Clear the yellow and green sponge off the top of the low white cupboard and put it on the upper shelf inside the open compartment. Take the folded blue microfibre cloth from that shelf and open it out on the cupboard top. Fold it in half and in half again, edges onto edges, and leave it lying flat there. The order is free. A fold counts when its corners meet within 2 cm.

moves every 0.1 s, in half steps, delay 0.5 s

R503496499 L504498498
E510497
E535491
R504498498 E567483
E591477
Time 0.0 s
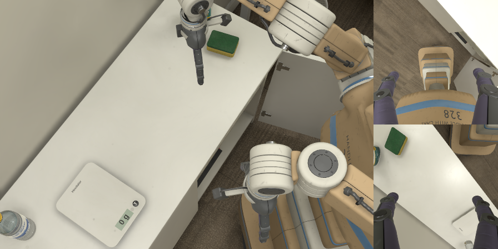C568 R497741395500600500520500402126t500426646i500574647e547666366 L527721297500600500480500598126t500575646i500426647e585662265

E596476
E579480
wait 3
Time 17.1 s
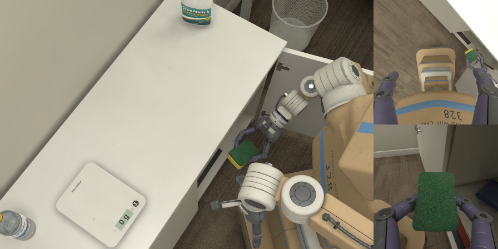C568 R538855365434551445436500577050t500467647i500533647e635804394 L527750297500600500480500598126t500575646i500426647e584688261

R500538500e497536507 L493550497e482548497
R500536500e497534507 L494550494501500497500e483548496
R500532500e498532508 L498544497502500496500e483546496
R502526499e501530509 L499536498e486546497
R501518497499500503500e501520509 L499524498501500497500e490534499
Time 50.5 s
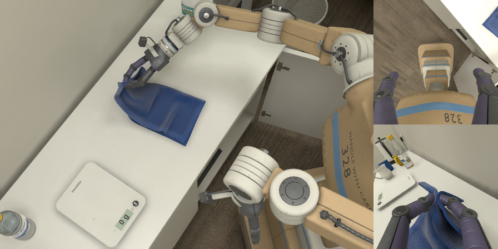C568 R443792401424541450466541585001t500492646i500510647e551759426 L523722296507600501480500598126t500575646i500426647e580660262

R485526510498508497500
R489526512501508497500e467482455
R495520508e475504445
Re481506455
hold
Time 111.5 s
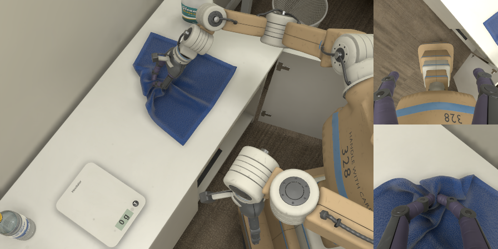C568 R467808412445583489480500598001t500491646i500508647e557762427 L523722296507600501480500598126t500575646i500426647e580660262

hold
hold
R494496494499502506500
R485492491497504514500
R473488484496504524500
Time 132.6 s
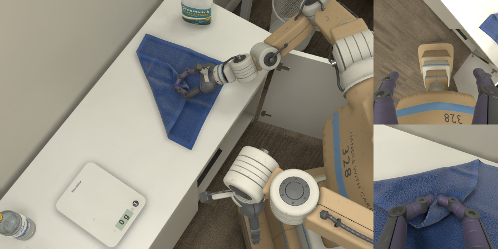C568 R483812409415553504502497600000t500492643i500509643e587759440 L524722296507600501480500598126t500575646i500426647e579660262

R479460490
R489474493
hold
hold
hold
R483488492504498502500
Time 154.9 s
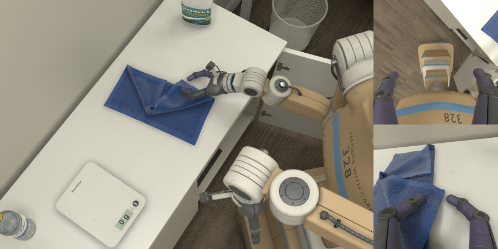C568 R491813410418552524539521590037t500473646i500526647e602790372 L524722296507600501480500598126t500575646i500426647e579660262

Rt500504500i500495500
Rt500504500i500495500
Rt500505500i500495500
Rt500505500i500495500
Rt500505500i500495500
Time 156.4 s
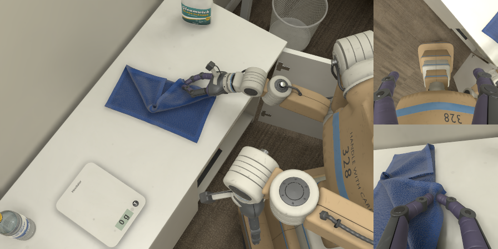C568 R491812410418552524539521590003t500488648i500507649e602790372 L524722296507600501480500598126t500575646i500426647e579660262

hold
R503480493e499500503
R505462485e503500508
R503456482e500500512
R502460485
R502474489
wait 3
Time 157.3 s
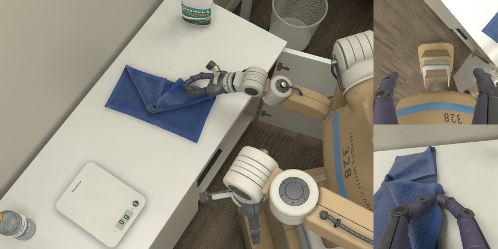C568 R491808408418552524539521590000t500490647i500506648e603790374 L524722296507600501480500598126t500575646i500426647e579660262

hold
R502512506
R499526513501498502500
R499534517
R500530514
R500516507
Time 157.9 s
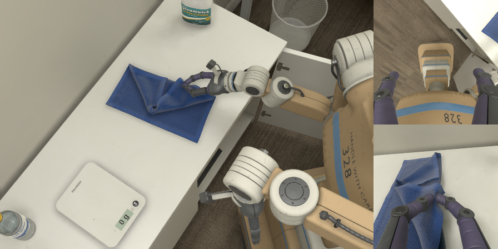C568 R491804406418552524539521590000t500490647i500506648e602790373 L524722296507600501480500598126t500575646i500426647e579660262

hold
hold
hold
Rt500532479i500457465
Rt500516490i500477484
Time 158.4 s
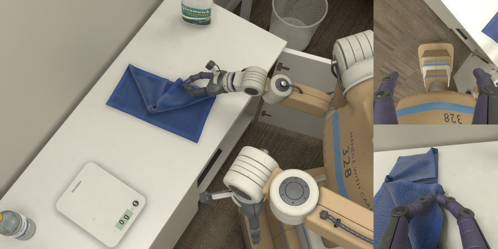C568 R490811410418552523538521590000t500490647i500506648e603790377 L524722296507600501480500598126t500575646i500426647e579660262

Rt500496498i500505497
Rt500488500i500515499
Rt500487501i500517500
hold
Rt500497500i500505500
hold
R502494499t500501500i500499500
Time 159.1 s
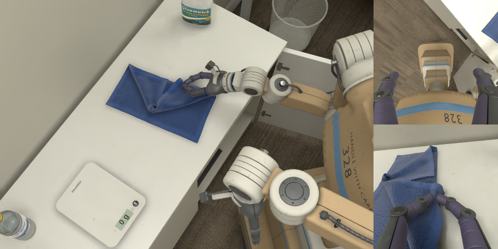C568 R490812410418552523538521590005t500488645i500509646e603790377 L524722296507600501480500598126t500575646i500426647e579660262

R502492499
R504484500498500501500
R506476501496498500500
R507472503488496503500
R510474505477492505500
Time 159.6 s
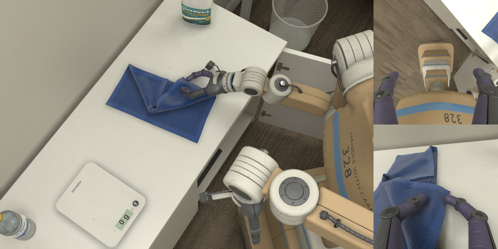C568 R490811410418552523538521590029t500477646i500523646e603790377 L524722296507600501480500598126t500575646i500426647e579660262

R514478508470488505500
R517482508467488504500
R516486506469488503500
R513488501478490502500
R507492500487494501500
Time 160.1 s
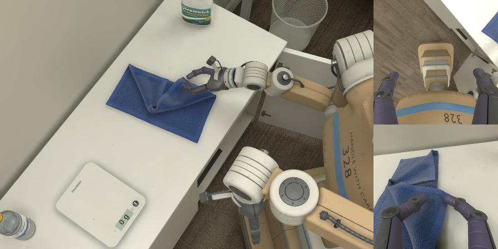C568 R491806410416552517536529589028t500477646i500522646e605790384 L524722296507600501480500598126t500575646i500426647e579660262

R504494500
hold
hold
hold
R515508493
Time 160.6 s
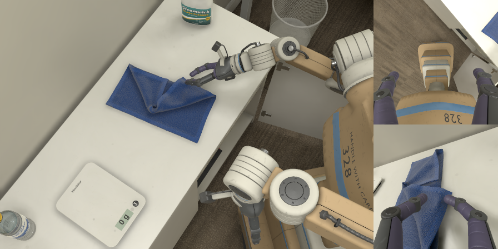C568 R494804411414551498527549583028t500477646i500522646e607786402 L524722296507600501480500598126t500575646i500426647e579660262

R526518488
R529522486
R525524487
R514520489
R504516491
R492510491
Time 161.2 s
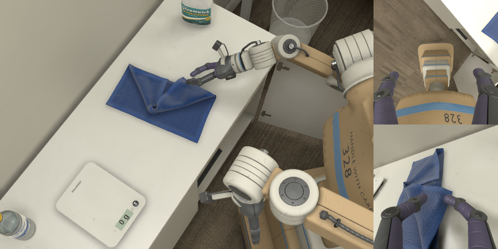C568 R496805411414551497527550582028t500477646i500522646e610786400 L524722296507600501480500598126t500575646i500426647e579660262

R486502490
R482496495
R479496501
R479496504
R480496506
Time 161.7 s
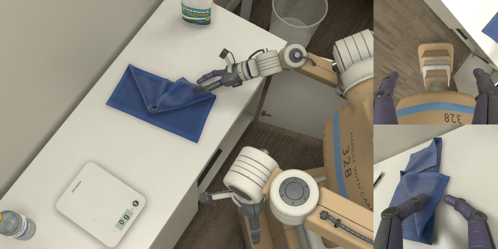C568 R499811408414551497527550582028t500477646i500522646e612787394 L524722296507600501480500598126t500575646i500426647e579660262

hold
R498496501
hold
R502496499
Rt500505500i500496501
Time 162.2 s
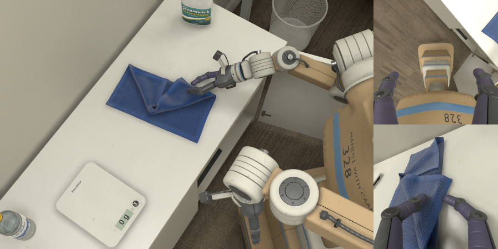C568 R494811408414551497527550582028t500477646i500522646e607788395 L524722296507600501480500598126t500575646i500426647e579660262

Ri500496500
Rt500505500i500495500
Rt500505500i500495500
Rt500505500i500495500
Rt500505500i500495500
Rt500505500i500495500
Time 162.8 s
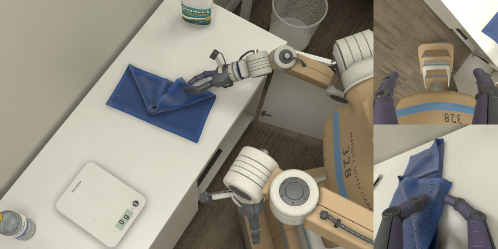C568 R493811408414551497527550582022t500481646i500520647e606788395 L524722296507600501480500598126t500575646i500426647e579660262

Rt500505500i500495500
Rt500506500i500494500
Rt500506500i500494500
Rt500507499i500493499
Ri500491499
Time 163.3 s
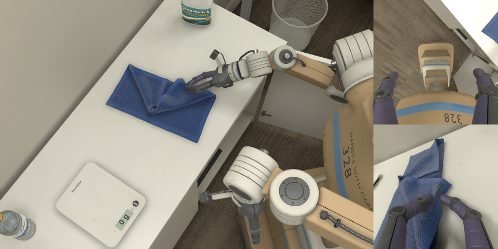C568 R493811408414551497527550582009t500488646i500513647e606788395 L524722296507600501480500598126t500575646i500426647e579660262

Rt500511495i500485494
Rt500524487i500467481
Rt500535477i500453464
Rt500537474i500451459
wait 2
R503494501i500451460
hold
R503494501
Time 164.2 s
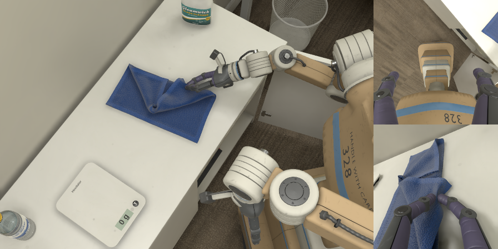C568 R493811408414551498527550582001t500493647i500510648e606788395 L524722296507600501480500598126t500575646i500426647e579660262

hold
R503494501
hold
R501494502
hold
R502496499
hold
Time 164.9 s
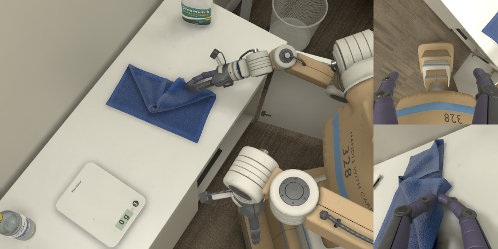C568 R493811409414551498527550582001t500493647i500510648e607788396 L524722296507600501480500598126t500575646i500426647e579660262

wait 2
R502482492
R504466483
R504460481
R504466483
R501478490
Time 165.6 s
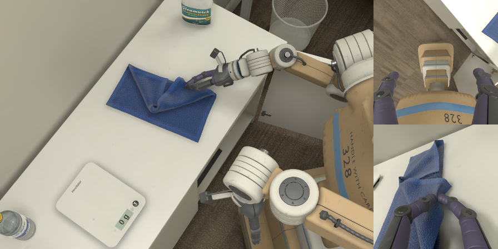C568 R493810409414551498527550582001t500493647i500510648e607788396 L524722296507600501480500598126t500575646i500426647e579660262

hold
R502496499
hold
hold
hold
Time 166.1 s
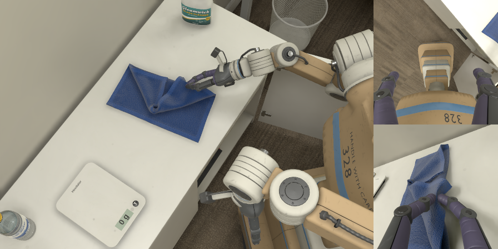C568 R493803405414551498527550582001t500493647i500510648e606788397 L524722296507600501480500598126t500575646i500426647e579660262

R503512508
R502528515
R502532515
R501528513
R504516510
R502504503
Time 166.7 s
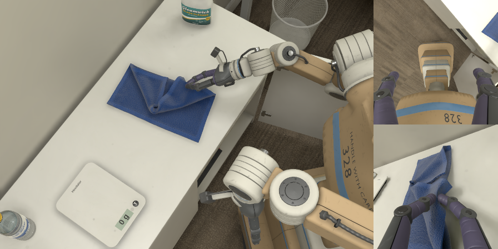C568 R493804406414551498527550583001t500493647i500510648e606788397 L524722296507600501480500598126t500575646i500426647e579660262

R502498499
hold
hold
hold
Rt500532478i500455465
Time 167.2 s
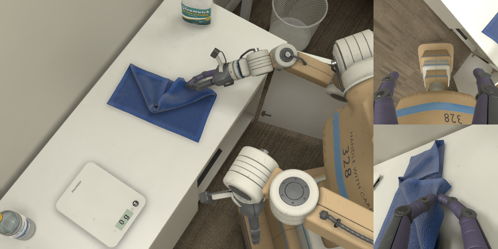C568 R493811409414551497527550582001t500493647i500510648e607788396 L524722296507600501480500598126t500575646i500426647e579660262

Rt500515490i500474484
Rt500492497i500502496
Rt500484499i500513499
Rt500483500i500516500
Rt500489501
Rt500497500i500505500
Rt500501500
Ri500499500
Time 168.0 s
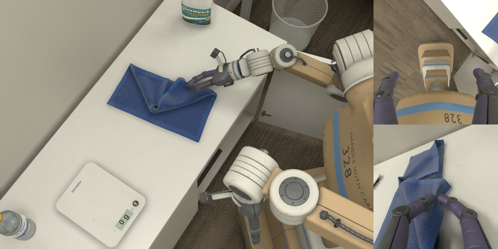C568 R493811409414551498527550582005t500488645i500510646e607788396 L524722296507600501480500598126t500575646i500426647e579660262

R502494499
R502484499
R503472501503498501500
R500470504509496499500
R498474511518490498500
R494482513527484497500
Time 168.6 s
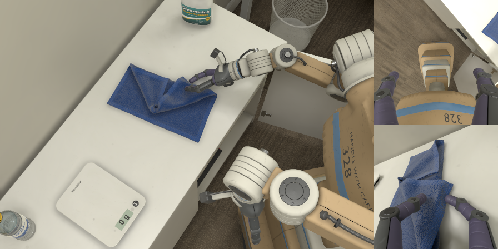C568 R493811409414551497527550582031t500476646i500524646e607788396 L524722296507600501480500598126t500575646i500426647e579660262

R494486516532482499500
R493486519534482497500
R493484519536482496500
R495486518533482496500
R495486518531482497500
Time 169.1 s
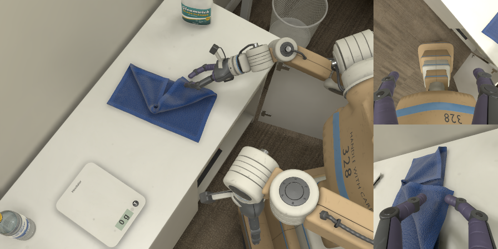C568 R492805411415552498522539590031t500476646i500523646e605786403 L524722296507600501480500598126t500575646i500426647e579660262

R497488514527486497500
R498490508518492498500
R499494503510496501500
R500496500504498500500
hold
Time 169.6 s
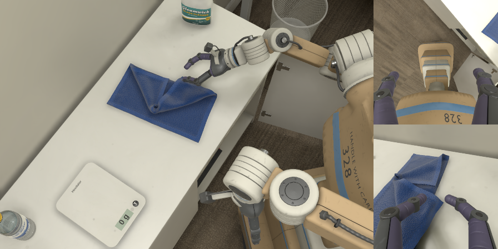C568 R490802416417555500507509599031t500476646i500523646e602783412 L524722296507600501480500598126t500575646i500426647e579660262

R502496499500500500500
hold
hold
R497512502
R492526505
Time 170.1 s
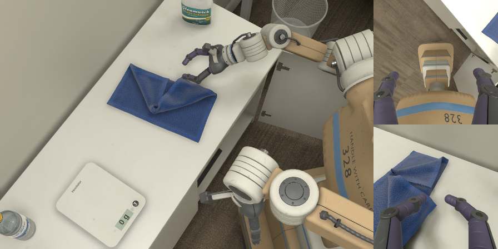C568 R490802418417556502502500600031t500476646i500523646e601782414 L524722296507600501480500598126t500575646i500426647e579660262

R492532505
R494532506
R499528503
R502522499
R502518499
R502516499
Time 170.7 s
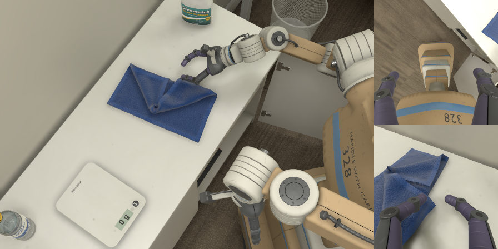C568 R488807419417556502502500600031t500476646i500523646e600783412 L524722296507600501480500598126t500575646i500426647e579660262

R502510499
hold
Rt500500501
hold
Rt500504500i500495500
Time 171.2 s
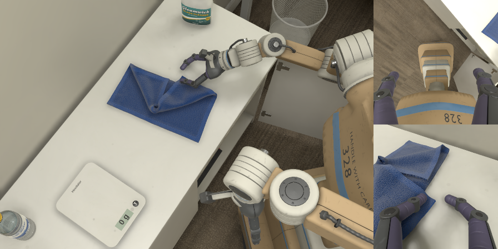C568 R487813419417556502502500600031t500476646i500523646e601785409 L524722296507600501480500598126t500575646i500426647e579660262

Rt500505500
Rt500505500i500495500
Rt500505500i500495500
Rt500505500i500495500
Rt500505500i500495500
Rt500505500i500495500
Rt500505500i500495500
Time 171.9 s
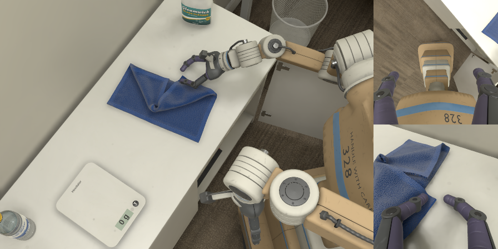C568 R487814419417555501502501600023t500480646i500520646e601785408 L524722296507600501480500598126t500575646i500426647e579660262

Rt500505500i500495500
Rt500506500i500495500
Rt500506500i500495500
Rt500506500i500495500
Rt500501499i500494499
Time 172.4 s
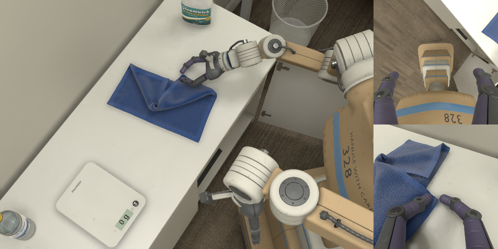C568 R487814419417555501502501600010t500486646i500513647e601785408 L524722296507600501480500598126t500575646i500426647e579660262

Ri500493499
Ri500492499
Rt500503499i500497499
Rt500516493i500479488
Rt500528484i500463473
